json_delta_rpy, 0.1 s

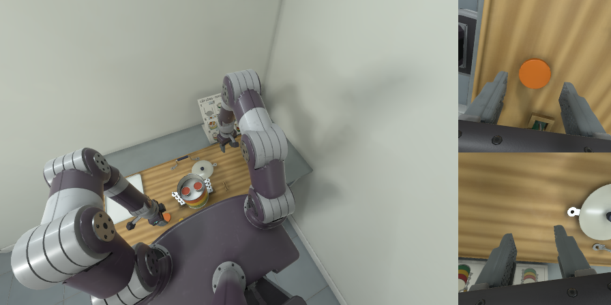R 447 -242 160, 0 0 -100, -23 97 0, 49. L 280 198 68, 0 0 -100, 100 9 0, 66. Base. Camera 5 -31 886, 47 -24 -85, -45 -89 0

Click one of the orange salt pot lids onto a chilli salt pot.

{"left": {"position": {"x": -0.1, "y": 0.3, "z": -10.6}}}
